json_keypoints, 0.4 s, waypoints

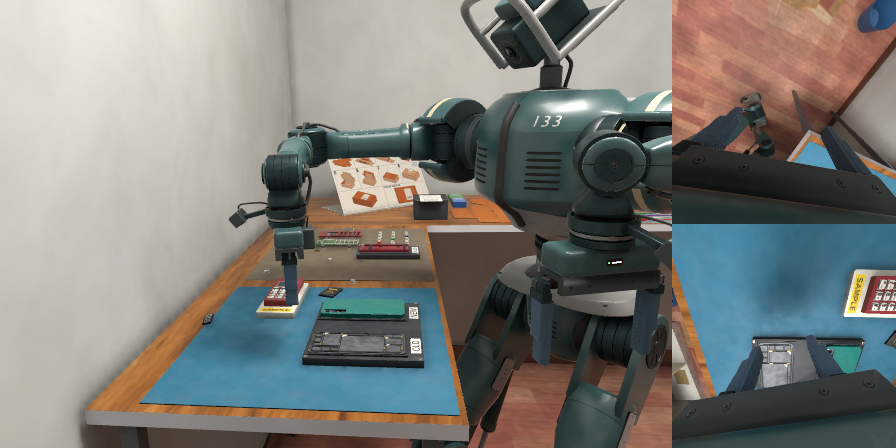R 489 -174 107, 0 0 -100, -44 -90 0, 61. L 360 298 150, 0 0 -100, 90 -43 0, 110. Base. Camera 883 583 429, -53 -81 -23, -83 55 -4
{"right": {"points": [489.0, -174.1, 226.5, 506.5, -138.0, 106.5, 470.8, -210.3, 106.6]}, "left": {"points": [359.3, 297.3, 269.8, 418.3, 269.6, 149.9, 301.0, 325.7, 149.7]}, "base": [0.0, 0.0, 0.000]}

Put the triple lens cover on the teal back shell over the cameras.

{"right": {"points": [544.2, -307.7, 194.9, 562.2, -272.6, 74.6, 525.2, -344.3, 75.2]}, "left": {"points": [359.4, 297.3, 269.7, 418.3, 269.7, 149.7, 301.0, 325.7, 149.7]}, "base": [-0.2, -0.2, 0.000]}
